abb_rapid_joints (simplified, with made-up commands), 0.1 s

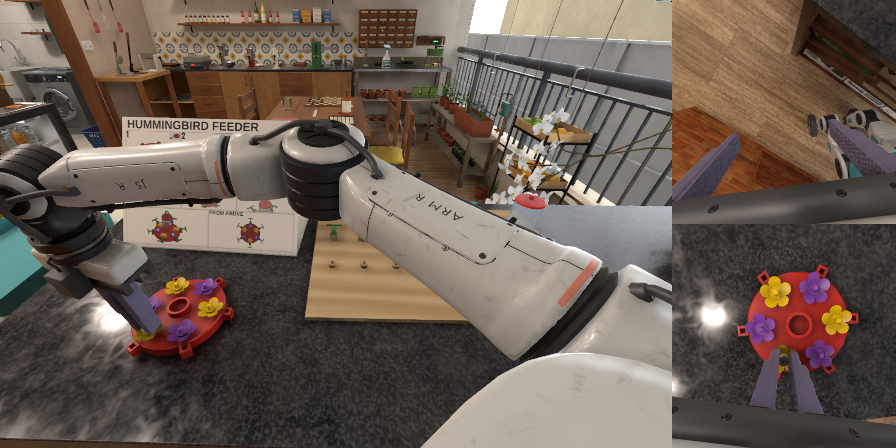R joints 98 1 -98 58 -84 90 -67, 557 -14 50, 5 -9 -99, -84 -55 0, 14. L joints 0 128 18 97 131 -100 17, 352 408 278, 0 0 -100, 0 -100 0, 128. Torso joints 369. Base. Head -40 34. Camera 138 -57 437, 63 -53 -56, -65 -76 0
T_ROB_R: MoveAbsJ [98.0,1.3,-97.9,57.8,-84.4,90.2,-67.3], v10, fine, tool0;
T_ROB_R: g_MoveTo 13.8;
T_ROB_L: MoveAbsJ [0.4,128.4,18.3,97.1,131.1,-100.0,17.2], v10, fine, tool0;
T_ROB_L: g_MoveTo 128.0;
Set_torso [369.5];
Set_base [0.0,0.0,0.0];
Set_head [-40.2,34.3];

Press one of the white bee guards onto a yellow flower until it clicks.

T_ROB_R: MoveAbsJ [97.3,1.2,-98.3,57.6,-84.7,89.5,-67.3], v40, fine, tool0;
T_ROB_R: g_MoveTo 0.0;
T_ROB_L: MoveAbsJ [0.1,128.5,18.4,96.9,131.1,-99.9,17.1], v20, fine, tool0;
Set_head [-40.1,34.3];
